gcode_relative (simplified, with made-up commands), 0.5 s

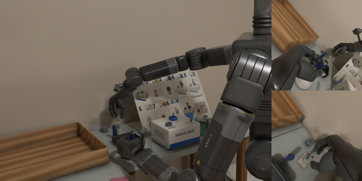R 644 -273 95, -2 -3 -100, 96 -28 -1, 27, tips 15 26 124, 24 68 126, 7 68 125, -10 40 66, -21 39 60. L 483 -60 76, 16 -98 -10, -99 -16 0, 13, tips 14 -32 124, 24 -60 126, 6 -60 125, -10 -43 56, -22 -42 51. Base. Camera -38 1088 600, 38 -89 -25, -92 -38 -5

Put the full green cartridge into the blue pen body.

T1 G91 G1 X4.4 Y-3.8 Z-1.6 A1.2 B-0.1 C-1.8 S26.8
T2 G91 G1 X0.0 Y0.0 Z0.0 A0.0 B0.0 C0.0 S0.3
